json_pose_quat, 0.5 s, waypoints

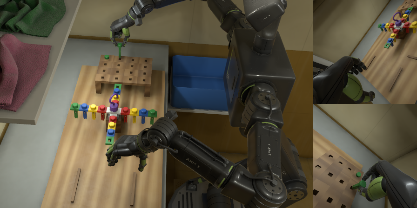R 537 -362 172, 0 0 -100, 100 0 0, 8, tips 15 30 124, 16 61 125, 6 43 69, -10 40 61, -21 40 55. L 437 354 231, 0 2 -100, -90 44 1, 66, tips 15 -6 124, 21 -87 125, 4 -87 125, -13 -87 121, -27 -87 110. Base. Camera 388 1103 1161, -2 -74 -67, -100 -3 6
{"right": {"position": [0.537, -0.362, 0.172], "rotation": [0.003, 0.707, 0.707, 0.000], "gripper": 0.008, "thumb": [0.015, 0.030, 0.124], "index": [0.016, 0.061, 0.125], "middle": [0.006, 0.043, 0.069], "ring": [-0.010, 0.040, 0.061], "little": [-0.021, 0.040, 0.055]}, "left": {"position": [0.437, 0.354, 0.231], "rotation": [0.005, -0.531, 0.847, 0.007], "gripper": 0.066, "thumb": [0.015, -0.006, 0.124], "index": [0.021, -0.087, 0.125], "middle": [0.004, -0.087, 0.125], "ring": [-0.013, -0.087, 0.121], "little": [-0.027, -0.087, 0.110]}, "base": [0.000, 0.000, 0.000]}

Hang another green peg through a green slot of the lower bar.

{"right": {"position": [0.533, -0.289, 0.219], "rotation": [0.002, 0.707, 0.708, -0.001], "gripper": 0.000, "thumb": [0.016, 0.043, 0.120], "index": [0.017, 0.048, 0.121], "middle": [0.006, 0.044, 0.064], "ring": [-0.010, 0.041, 0.058], "little": [-0.021, 0.041, 0.052]}, "left": {"thumb": [0.015, -0.006, 0.125], "little": [-0.027, -0.090, 0.109]}}
